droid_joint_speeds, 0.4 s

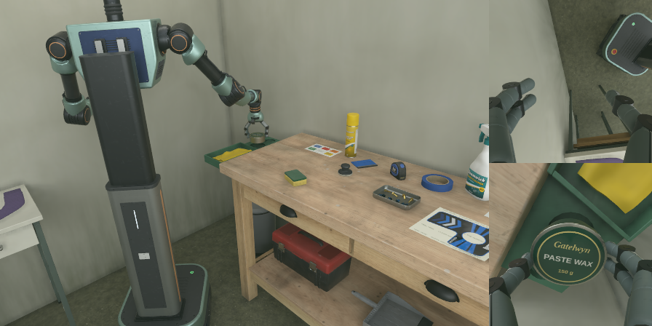R joints 14 34 59 -145 71 83, 486 -527 43, 14 -2 -99, 18 98 0, 87, tips 0 -55 146, 12 50 147, -12 49 147. L joints 11 11 94 11 -105 27, 475 298 127, 0 0 -100, -90 -44 0, 92, tips 0 55 146, 12 -54 146, -12 -54 147. Torso joints 944. Base. Camera -1399 -503 710, 91 3 -41, 0 -100 -6

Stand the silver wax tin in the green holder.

[0.08, -0.09, -0.26, -0.06, -0.17, -0.10, 0.42, 0.000, 0.000, 0.000, 0.000, 0.000, 0.000, 0.000, 0.000, 0.000, 0.00, 0.00, 0.00, 0.00, 0.00, 0.00, 0.27, 0.000, 0.000, 0.000, 0.000, 0.000, 0.000, 0.000, 0.000, 0.000, 0.000, 0.000, 0.000, 0.000]
